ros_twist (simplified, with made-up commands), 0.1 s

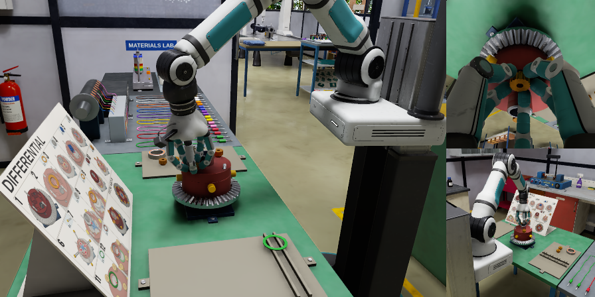R 567 244 135, -14 -15 -98, 2 -99 15, 25, tips 0 -22 146, 20 -8 146, 14 14 146, -7 18 145, -21 -5 146. Base. Camera 565 1079 513, -8 -92 -37, -100 8 2

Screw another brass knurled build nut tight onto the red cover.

twist: {linear: {x: 0.013, y: 0.013, z: 0.073}, angular: {x: 0.00, y: 0.00, z: 0.00}}
gripper: {position: 0.026}
thumb: {thumb_x: 0.000, thumb_y: 0.000, thumb_z: 0.000}
index: {index_x: 0.000, index_y: 0.000, index_z: 0.000}
middle: {middle_x: 0.000, middle_y: 0.000, middle_z: 0.000}
ring: {ring_x: 0.000, ring_y: 0.000, ring_z: 0.000}
little: {little_x: 0.000, little_y: 0.000, little_z: 0.000}
cmd_vel: {linear: {x: 0.000, y: 0.000}, angular: {z: 0.00}}
